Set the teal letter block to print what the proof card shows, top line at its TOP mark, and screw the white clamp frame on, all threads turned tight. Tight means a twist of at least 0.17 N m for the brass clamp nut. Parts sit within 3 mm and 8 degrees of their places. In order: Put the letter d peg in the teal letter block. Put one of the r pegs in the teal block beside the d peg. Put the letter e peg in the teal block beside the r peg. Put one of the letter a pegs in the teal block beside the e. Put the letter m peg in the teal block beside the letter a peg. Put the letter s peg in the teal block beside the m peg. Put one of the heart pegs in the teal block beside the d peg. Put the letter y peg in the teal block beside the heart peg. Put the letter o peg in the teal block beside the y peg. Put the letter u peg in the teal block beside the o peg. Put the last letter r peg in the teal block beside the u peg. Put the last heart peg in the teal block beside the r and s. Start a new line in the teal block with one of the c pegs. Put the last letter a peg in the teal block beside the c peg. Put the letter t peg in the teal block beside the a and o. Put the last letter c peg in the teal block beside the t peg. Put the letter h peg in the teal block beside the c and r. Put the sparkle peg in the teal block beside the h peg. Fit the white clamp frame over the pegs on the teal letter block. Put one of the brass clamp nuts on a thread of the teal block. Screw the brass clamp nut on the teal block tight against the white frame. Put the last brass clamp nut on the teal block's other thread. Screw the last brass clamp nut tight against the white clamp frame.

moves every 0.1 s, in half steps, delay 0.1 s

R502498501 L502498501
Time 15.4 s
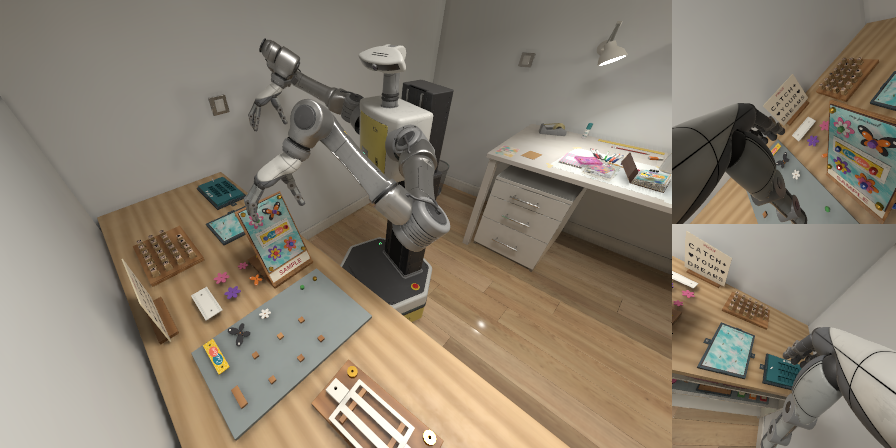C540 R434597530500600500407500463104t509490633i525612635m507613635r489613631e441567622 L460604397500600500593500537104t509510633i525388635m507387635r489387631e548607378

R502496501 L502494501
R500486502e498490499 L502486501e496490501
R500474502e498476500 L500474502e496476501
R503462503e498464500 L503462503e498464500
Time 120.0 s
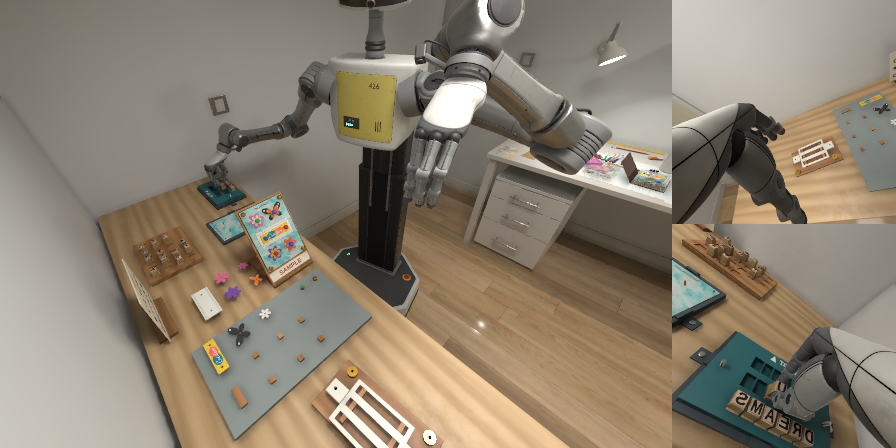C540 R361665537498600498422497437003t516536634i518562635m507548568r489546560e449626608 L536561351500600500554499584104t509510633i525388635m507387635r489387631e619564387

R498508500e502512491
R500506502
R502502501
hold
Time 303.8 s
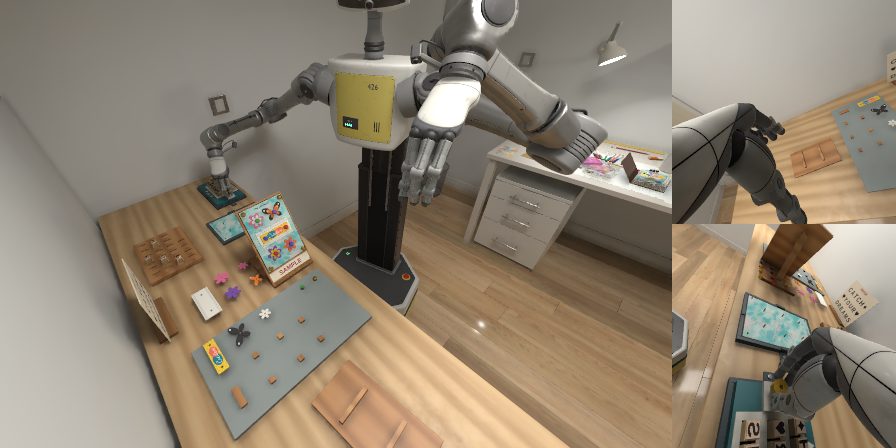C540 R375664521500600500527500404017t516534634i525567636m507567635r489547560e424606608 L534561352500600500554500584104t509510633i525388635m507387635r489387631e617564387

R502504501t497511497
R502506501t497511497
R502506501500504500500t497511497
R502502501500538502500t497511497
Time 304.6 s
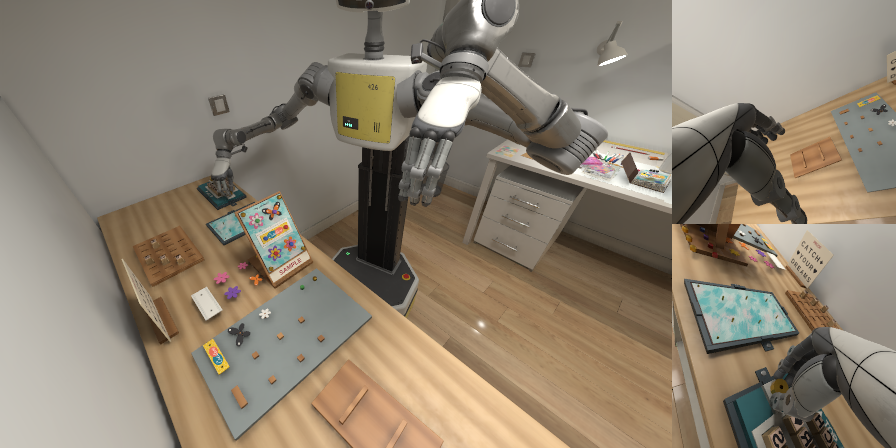C540 R375666521501600501467501406017t516534634i526567635m507567635r489547560e436615611 L534561352500600500554500584104t509510633i525388635m507387635r489387631e617564387

R501500498501612504500t497511497e589624415
R501498498501612504500t497511497
R501498498500610502500t497511497m500495498
R501500498502610501500t497512497
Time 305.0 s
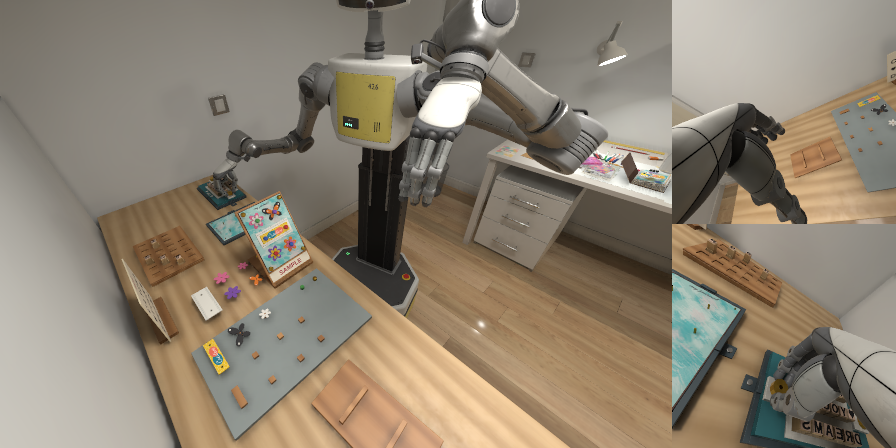C540 R375666521500600499408500461017t516533634i525567636m507567635r489547560e455640595 L534561352500600500554499584104t509510633i525388635m507387635r489387631e617564387

R501500498502612501500t497512497
R500500498502612500500t497512497
R500498498502612500500t497512497e481530350
R500498498504610499500t497512497
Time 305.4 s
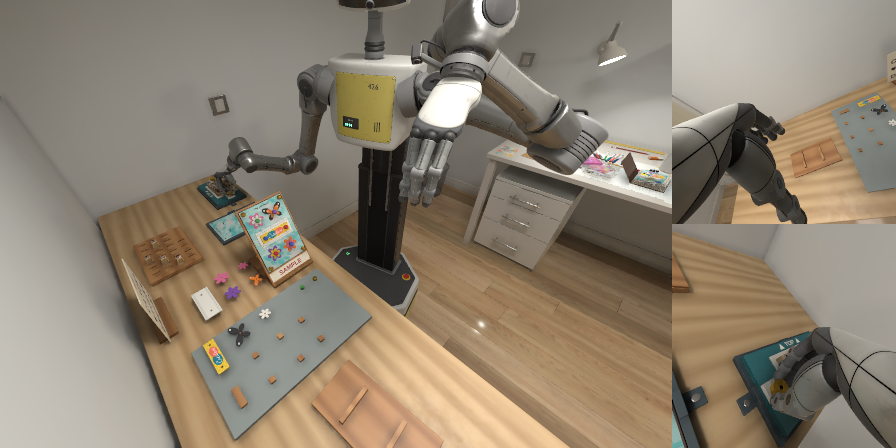C540 R375666520500600498409501542017t516533634i525567636m507567635r489547560e460655564 L534561352500600500554500584104t509510633i525388635m507387635r489387631e617564387

R496498499502610500500t497512496e490504303
R496498501502612500500t497512496e503484261
R501500498503608497500t498514496i500498499m500497498e491454274
R503500495505572497500t497514496e485456360
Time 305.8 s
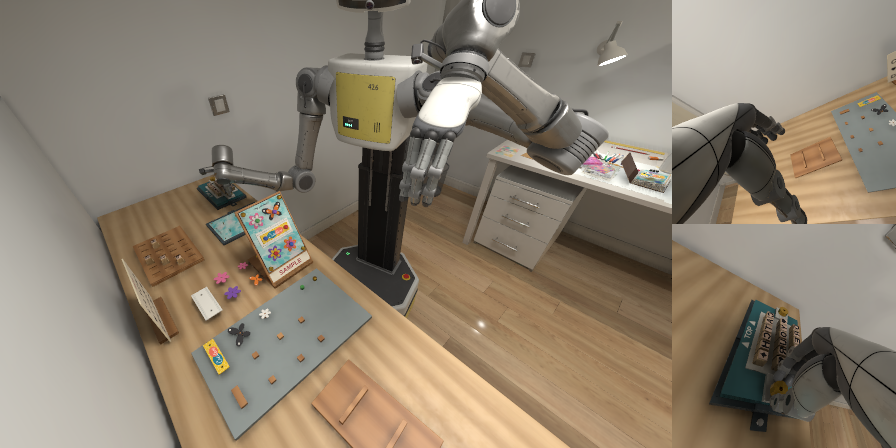C540 R375666520499600498469502595017t516533634i525566635m507567635r489547560e458655524 L535561352500600500554500584104t509510633i525388635m507387635r489387631e617564387

R501500498506530499500t497512496i499497499m500495498
R500500502t497509497i499494498m500493497
R500500502500500500500t497509497
Rt497510497
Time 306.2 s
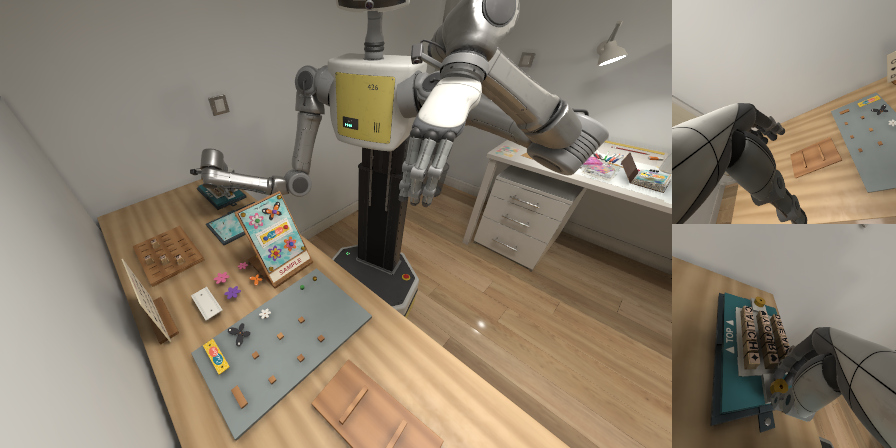C540 R375666520500600500492500600017t516534634i526567635m507568635r489547560e456650506 L534561352500600500554500584104t509510633i525388635m507387635r489387631e617564387

Rt497509498i499496499m500495499
R500496500t499504499i499498499m500498499
R500494502t500499500i499500500m500500499
Ri500501500m500500499
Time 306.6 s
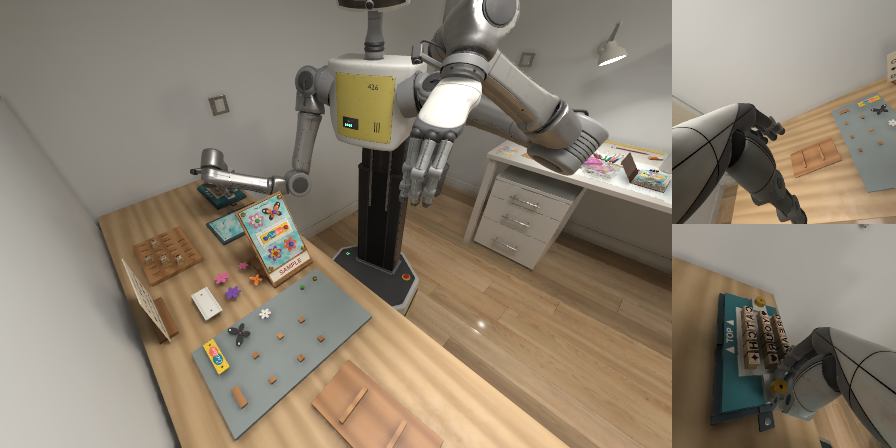C540 R375666520500600500491500600018t516534634i526568635m508569635r489547560e456650506 L534561352500600500554499584104t509510633i525388635m507387635r489387631e617564387

R500496502500498500500t500499500m500501500
R500496502500462500500t500499500i500501500
R500498502500418500500t500498500i500502500m500502500e545532567
R503500503500396500500t499495500i500505500m500505500r500499502
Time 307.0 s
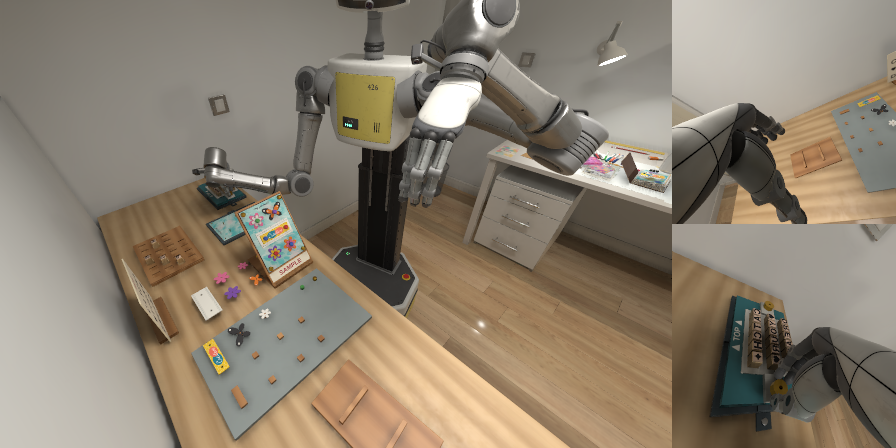C540 R375666520500600500472500596021t516532634i526569635m508571635r489547560e458651508 L534561352500600501554499584104t509510633i525388635m507387635r489387631e617564387

R503500503498392500500m499505500r500498505e546534615
R501500504498390500500m499503500r500499506
R499500504498390500500t500498500r500499506e521514639
R499498502496390501500m500499500r500499505e493496689
